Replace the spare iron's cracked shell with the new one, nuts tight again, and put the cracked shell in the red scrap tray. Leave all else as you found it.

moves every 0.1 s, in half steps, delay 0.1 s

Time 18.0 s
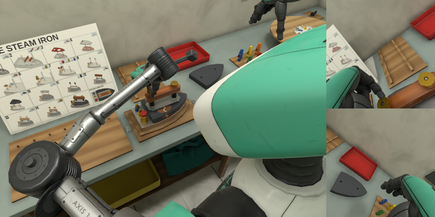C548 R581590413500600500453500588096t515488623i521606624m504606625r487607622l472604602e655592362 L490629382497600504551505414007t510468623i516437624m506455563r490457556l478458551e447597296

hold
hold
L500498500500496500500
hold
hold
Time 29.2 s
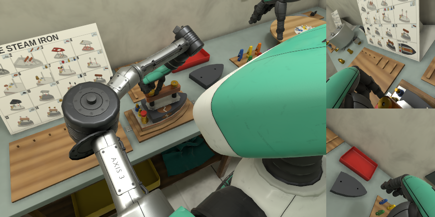C548 R581590413500600500453500588096t515488623i521606624m504606625r487607622l472604602e654592362 L490628382495600500600505505013t514473624i515435625m507456563r490458556l478458551e470578314

Lt500504500i500495500m500500505r500500503l500500502
Lt501503500m500501506r500501504l501502505
Lm500499507r500501508l500501503
Lm500500506l501502505
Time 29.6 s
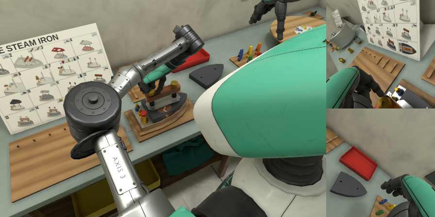C548 R581590413500600500453500588096t515488623i521606624m504606625r487607622l472604602e654592362 L490628382495600499600505505019t515477624i515430625m506457568r490459559l478459554e470578314

Lm500500505l500501504
Lm500500502r500500502
Lm500500502r500500502
Ll501500501
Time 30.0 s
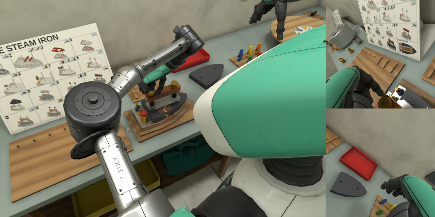C548 R581590413500600500453500588096t515488623i521606624m504606625r487607622l472604602e654592362 L490628382495600499600505505019t515477624i515430625m507456573r490459566l478461559e470578314

hold
L500498500500530500500e482474479
L497500501500576500500e453456452
L496498499500606500500
L499498496500616500500
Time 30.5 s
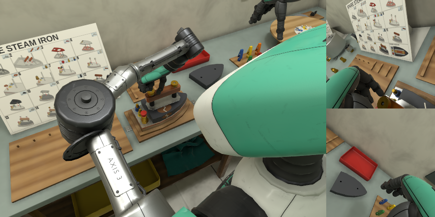C548 R581590413500600500453500588096t515488623i521606624m504606625r487607622l472604602e654592362 L490628383495600501596505472019t515477624i516430625m507456574r490459566l479461559e462572306

L499498497502618501500
L498500499501620498500
L500498500501616498500
L498498499503612499500e450536432
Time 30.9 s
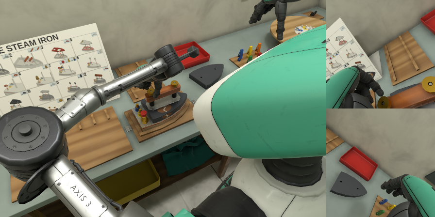C548 R581590413500600500453500588096t515488623i521606624m504606625r487607622l472604602e654592362 L490629382497600503543504410019t515477624i516430625m507456574r490459566l479461559e446577290

L497498501503606499500
L497498501503600499500
L497500501501596498500
L497500503501596498500
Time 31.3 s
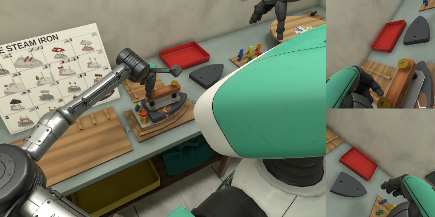C548 R581590413500600500453500588096t515488623i521606624m504606625r487607622l472604602e655592362 L490628382500600505471504404019t515477624i516430625m507456574r490459566l479461559e441585283

L497500503501598498500e512578538
L497500501499604497500t500495500i500505500
L499502502499610497500
L501500503501592498500t500495500
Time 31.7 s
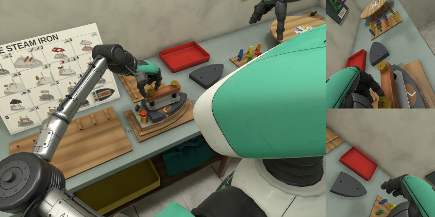C548 R581590413500600500453500588096t515488623i521606624m504606625r487607622l472604602e655592362 L490628383504600503415505447016t515475624i516432625m507456574r490459566l479461559e446597294

L504500499501550498500t500495500i500505500
Li500505500
Lt500496499i500503499
Lt501490497i501508497m500500498r500500498l500500498
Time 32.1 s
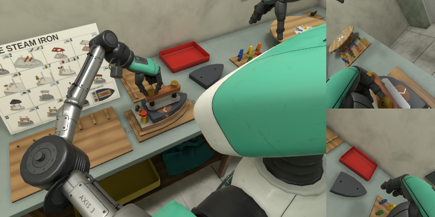C548 R581590413500600500453500588096t515488623i521606624m504606625r487607622l472604602e655592362 L490628383506600502403506476011t515472625i515436626m507456574r490459566l479461559e450598299

L500500500497474501500t502484495i502514495m500500497r500500497
L498498499499430502500t502483495i502515495l500500497
L499498497499400502500t502482495i502515495m500500497r500500497e450480425
L499496497502394501500t502483495m500500497r500500497l501499498
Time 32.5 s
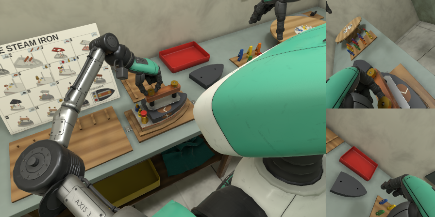C548 R581590413500600500453500588096t515488623i521606624m504606625r487607622l472604602e655592362 L490628383503600502415504447009t515471624i515437625m507456571r490459563l479461557e444597291

L501496498503398499500m500500497l501499498
L501496498503402499500m500500497r500500497l501499498
L501496498503402499500
L501496498500398500500m500500497r500499497l500500498
